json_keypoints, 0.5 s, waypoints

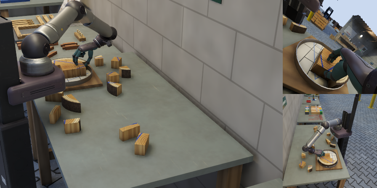R 453 322 79, -34 10 -93, -89 26 36, 37, tips 15 20 124, 24 72 125, 6 73 126, -10 41 64, -21 39 58. Base. Camera -573 -1500 892, 56 70 -44, 78 -62 1
{"arm": {"points": [494.5, 309.6, 191.3, 478.9, 314.4, 69.0, 427.4, 329.6, 89.6], "thumb": [14.8, 20.3, 124.3], "index": [23.8, 72.2, 125.1], "middle": [6.1, 73.3, 125.8], "ring": [-9.7, 40.6, 63.7], "little": [-21.1, 39.2, 57.8]}, "base": [0.0, 0.0, 0.000]}

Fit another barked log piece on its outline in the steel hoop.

{"arm": {"points": [451.2, 322.0, 227.8, 478.8, 313.8, 107.8, 424.0, 330.1, 107.7], "thumb": [13.7, 20.3, 124.2], "index": [23.7, 71.5, 125.0], "middle": [6.1, 73.3, 125.7], "ring": [-9.7, 40.5, 64.9], "little": [-21.1, 39.2, 58.8]}, "base": [-0.4, 0.6, 0.000]}
